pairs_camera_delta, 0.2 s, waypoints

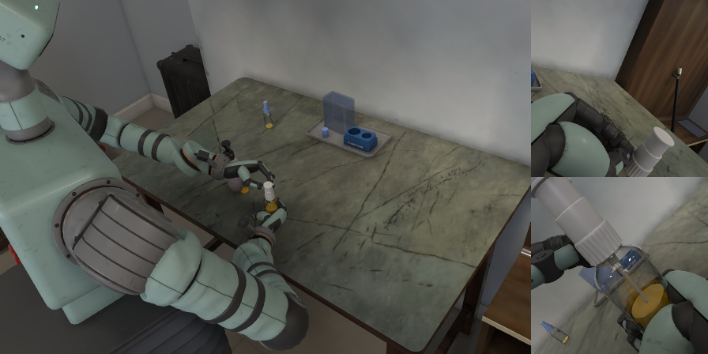R 0 54 1190, -35 -58 74, 93 -24 26, 0, tips -17 19 86, 19 31 65, 5 25 62. L 3 29 1109, 58 71 -40, -81 46 -36, 0, tips 12 -43 98, 16 -46 103, 3 -46 102. Base. Camera 887, -14 -76 -64

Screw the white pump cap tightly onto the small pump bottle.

R: position x=-2 y=-1 z=+1 rotation rx=-0.8 ry=+0.2 rz=-0.2 grip=+1 thumb thumb_x=+0 thumb_y=+0 thumb_z=+0 index index_x=+1 index_y=+2 index_z=-6 middle middle_x=+0 middle_y=+2 middle_z=-8 | L: position x=+1 y=+2 z=-2 rotation rx=+0.0 ry=-0.5 rz=-0.6 grip=+5 thumb thumb_x=+1 thumb_y=+9 thumb_z=+6 index index_x=+2 index_y=-7 index_z=+3 middle middle_x=+0 middle_y=-6 middle_z=+3 | base forward=+0 left=+1 turn_left=+0.0
